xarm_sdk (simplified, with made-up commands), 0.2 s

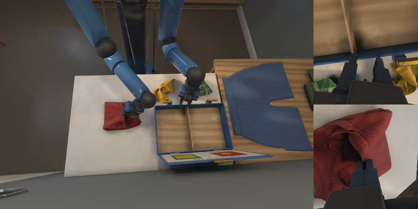R 475 35 89, 10 -56 -82, 13 -81 57, 4. L 393 358 141, 20 4 -98, -17 -98 -7, 30. Base. Camera 695 173 947, -32 4 -95, -10 99 7
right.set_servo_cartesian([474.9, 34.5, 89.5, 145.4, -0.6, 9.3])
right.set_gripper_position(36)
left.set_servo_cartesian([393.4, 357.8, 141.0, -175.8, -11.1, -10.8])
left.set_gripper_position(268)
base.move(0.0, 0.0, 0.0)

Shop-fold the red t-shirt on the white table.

right.set_servo_cartesian([472.3, 50.6, 73.5, 143.1, -0.2, 9.4])
right.set_gripper_position(24)
left.set_servo_cartesian([393.4, 357.8, 140.9, -175.8, -11.1, -10.8])
